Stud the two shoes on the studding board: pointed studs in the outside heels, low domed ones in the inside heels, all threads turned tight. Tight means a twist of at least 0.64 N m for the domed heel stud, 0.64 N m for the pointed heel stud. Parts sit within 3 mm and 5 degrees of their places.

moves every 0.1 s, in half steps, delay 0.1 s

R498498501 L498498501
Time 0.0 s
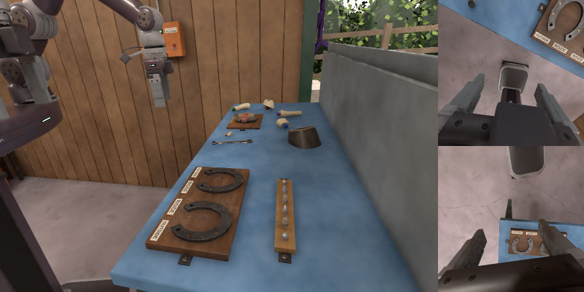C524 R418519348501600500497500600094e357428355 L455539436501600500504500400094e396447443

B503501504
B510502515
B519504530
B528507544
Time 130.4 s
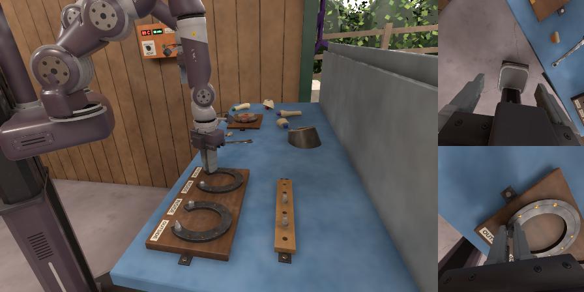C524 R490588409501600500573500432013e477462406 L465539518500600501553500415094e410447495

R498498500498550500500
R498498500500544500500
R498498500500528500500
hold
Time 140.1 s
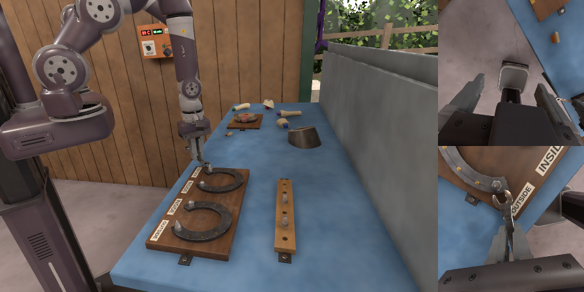C524 R479586424500600500413500451014e469459420 L466539518500600500553500415094e410447495

hold
hold
hold
hold
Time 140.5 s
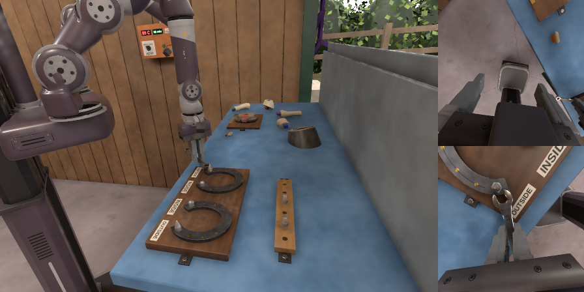C524 R479587424500600500413500451014e470461420 L465539518500600501553500415094e410447495

R498502500
R497502497
R499502494
R504500493
R506498491
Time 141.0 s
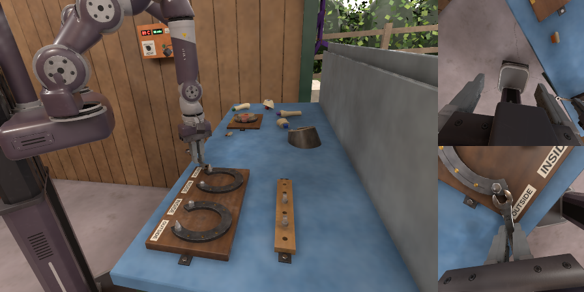C524 R479588424499600500413500451014e470461419 L465539518500600500553500415094e410447495

R507498489
R506500491
R504500491
R504498493
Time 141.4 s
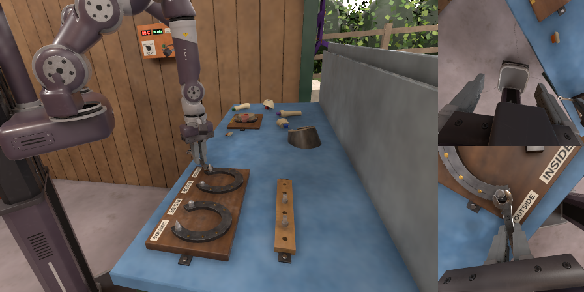C524 R481588422500600500413500451014e471461418 L466539518500600501553500415094e410447495

hold
hold
hold
R501498502500510500500
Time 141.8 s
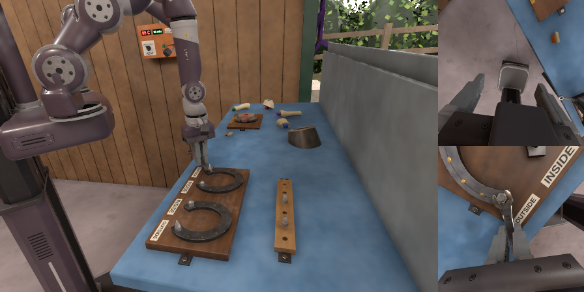C524 R482588421500600500413500451014e471461417 L465539518500600500553500415094e410447495

R505498503500520500500e511500507 Le502504500
R509498504500524500500
R511498505500526498500
R511498505499526498500
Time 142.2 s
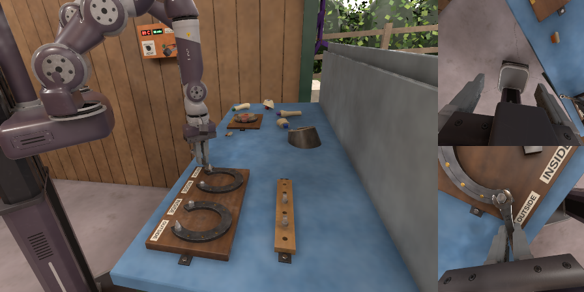C524 R483588422499600500409499460014e473461418 L466539519500600501553500415094e410447495

R511498505500526500500
R511498505500522498500
R508498502500516498500
R508498502500514498500
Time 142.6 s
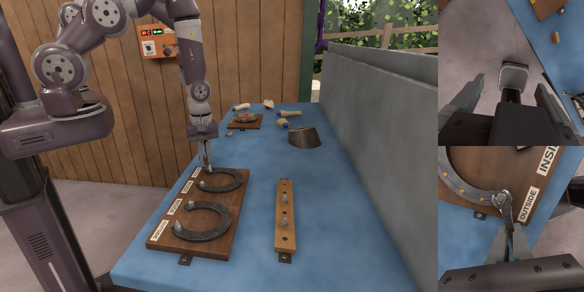C524 R485588423499600500403499474014e473462418 L465539518500600501553500415094e410448495

R508498502500514498500
R508498502500512498500
R508498502500512498500
hold
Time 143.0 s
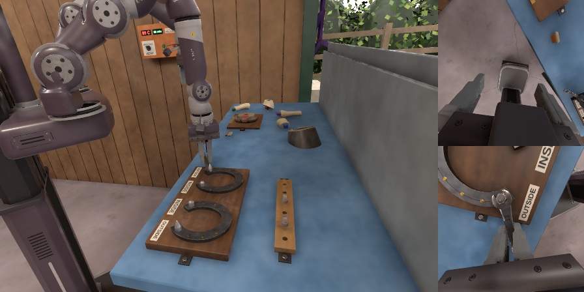C524 R486588423499600500402499479014e473462418 L465539518500600500553500415094e410448495

hold
hold
R498498500500496498500
R492498498500488498500
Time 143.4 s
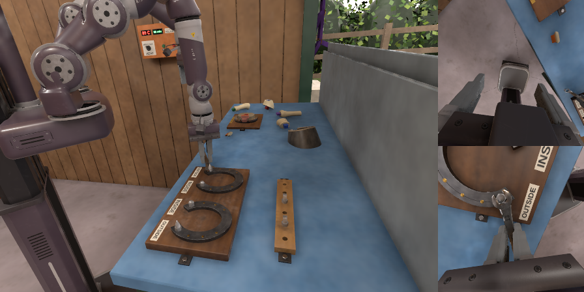C524 R486588423499600500402499481014e473462418 L465539518500600500553500415094e410448495

R488498509
R483494519500496500500
R485478521
R491460512500504500500
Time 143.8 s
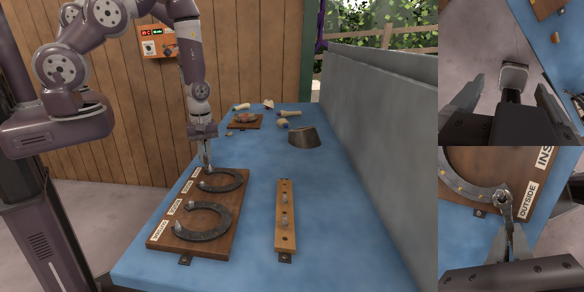C524 R484588425500600500403500476014e472462420 L466539518500600501553500415094e410448495

R506448493500530500500
R517448471500558500500
R534464444500584500500
R545486424500598500500
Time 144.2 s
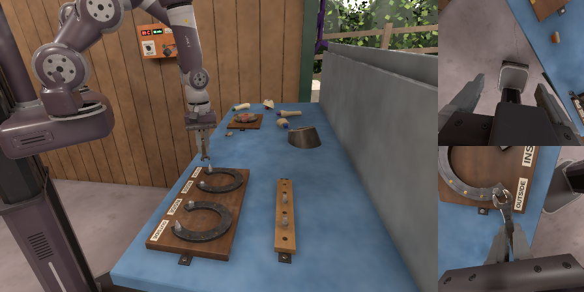C524 R486577423500600500400500504014e468453414 L465539519500600500553500415094e410448495

R549498413500604500500
R548500411498606500500
R548500411498608500500
R548500411498606500500
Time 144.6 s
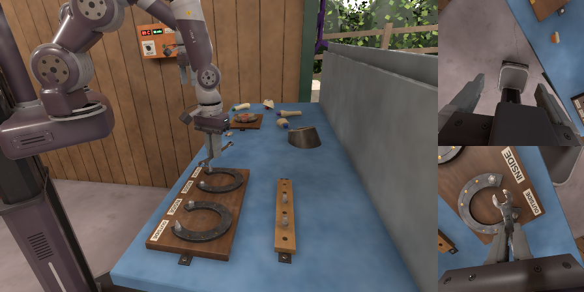C524 R496577405500600501430499572014e472454400 L466539518500600500553500415094e410448495

R545504412498606500500
R542514419498604500500
R519536447498590500500
R497552477498570500500
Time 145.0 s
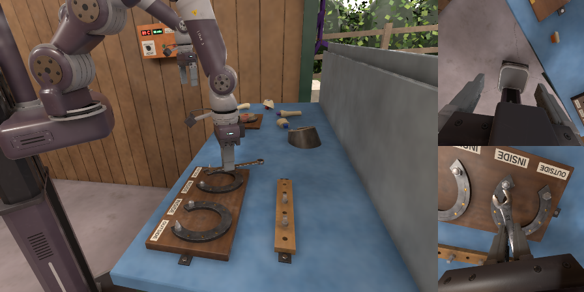C524 R505578389500600501490499599014e475458390 L465539518500600501553500415094e410448495

R487544495498540500500
R490526500
R494510501
hold
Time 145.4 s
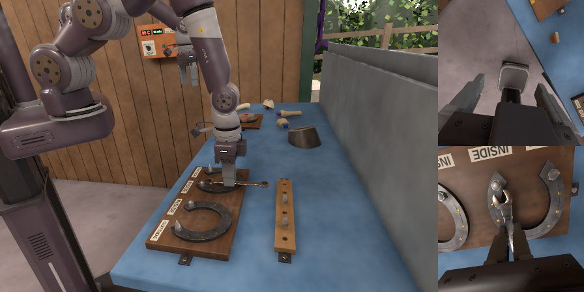C524 R504587386500600500523500597014e479464388 L466539518500600501553500415094e410448495

hold
hold
hold
R494498499500502500500
R490498498500504500500
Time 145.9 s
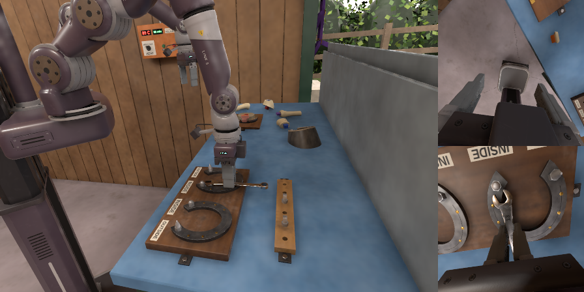C524 R504588386500600500523500597014e479465388 L466539518500600501553500415094e410448495

R488498497500504500500
R488498499
R485498501
R482498500
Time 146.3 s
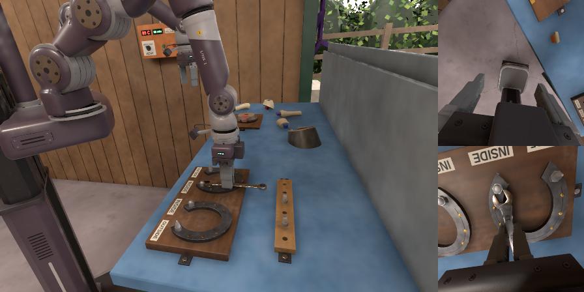C524 R503588385500600500525499597014e479465387 L466539518500600501553500415094e410448495

R484496500
R484498500
R490498500
hold
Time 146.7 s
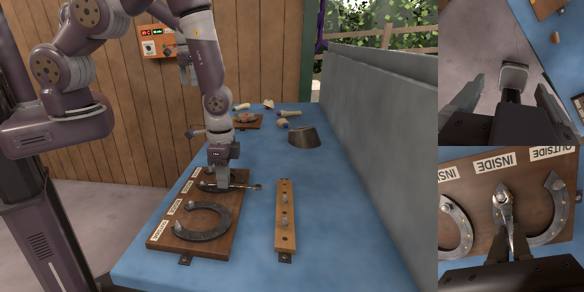C524 R499588385500600500525500597014e478464387 L465539518500600501553500415094e410448495

hold
hold
R495496495498510500500
R494496490498520500500
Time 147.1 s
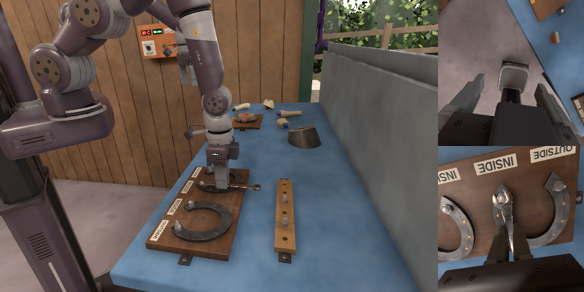C524 R499588385500600500528500596014e478464387 L466539518500600501553500415094e410448495

R493498488500524500500
R491498488500524500500
R491498486498526500500
R489498485498526500500
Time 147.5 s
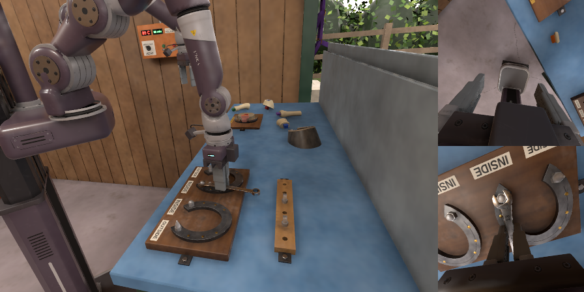C524 R499588383500600501541499591014e478464386 L466539518500600501553500415094e410448495

R489498485498528501500
R489498485500526502500
R490498489500518502500
hold
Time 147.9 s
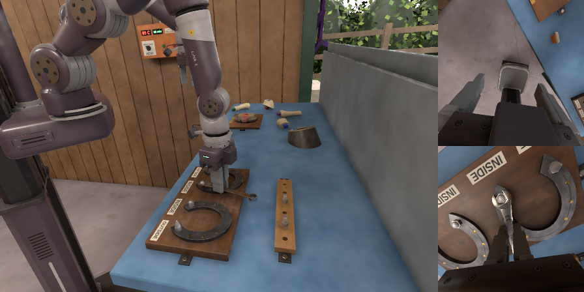C524 R498588381500600501555499584014e477463384 L466539519500600500553500415094e410447495

hold
R496498501498496500500
R499498504498488500500
R510496500500488500500
